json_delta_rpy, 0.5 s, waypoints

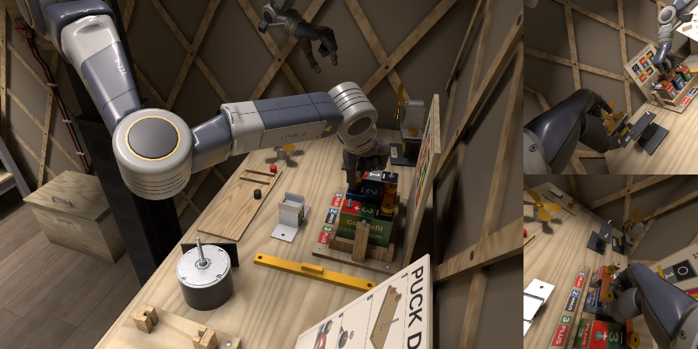R 520 -2 133, 0 0 -100, 24 97 0, 8, tips 15 31 124, 15 65 125, 7 43 68, -10 40 61, -21 40 54. L 364 346 260, 48 -21 -85, -78 35 -52, 31, tips 15 -15 125, 15 -78 125, 6 -43 74, -10 -41 66, -22 -39 59. Base. Camera 579 -625 574, -34 75 -57, 93 38 -5

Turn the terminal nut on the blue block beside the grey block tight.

{"right": {"position": {"x": 0.1, "y": -0.3, "z": -0.7}, "rotation": {"roll": 0.2, "pitch": 0.1, "yaw": -48.7}, "grip": 0.00, "thumb": {"thumb_x": 1.8, "thumb_y": 10.8, "thumb_z": -3.0}, "index": {"index_x": 1.7, "index_y": -10.6, "index_z": -2.7}, "middle": {"middle_x": 0.0, "middle_y": 0.5, "middle_z": -3.9}, "ring": {"ring_x": 0.1, "ring_y": 1.0, "ring_z": -3.7}, "little": {"little_x": -0.5, "little_y": 0.9, "little_z": -2.5}}, "left": {"position": {"x": 0.3, "y": 0.2, "z": -0.1}, "thumb": {"thumb_x": 0.0, "thumb_y": 0.5, "thumb_z": 0.0}, "index": {"index_x": 0.0, "index_y": 0.2, "index_z": 0.0}, "middle": {"middle_x": 0.0, "middle_y": -0.5, "middle_z": -0.6}, "ring": {"ring_x": 0.0, "ring_y": -0.1, "ring_z": -0.7}, "little": {"little_x": 0.3, "little_y": -0.1, "little_z": -0.8}}, "base": {"forward": 0.1, "left": 0.1, "turn_left": 0.0}}
